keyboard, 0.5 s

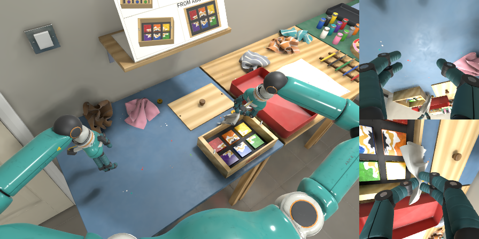R 275 731 640, -20 93 30, -66 -36 66, 0, tips 0 -9 144, 12 7 146, -12 7 145. L -221 754 436, 27 94 19, -26 -12 96, 63, tips 0 41 146, 12 -40 147, -12 -39 147. Base. Camera 862, 3 78 63, 100 -3 0

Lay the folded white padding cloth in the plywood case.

R> d26 f15 s35 i4 j3 L> x1
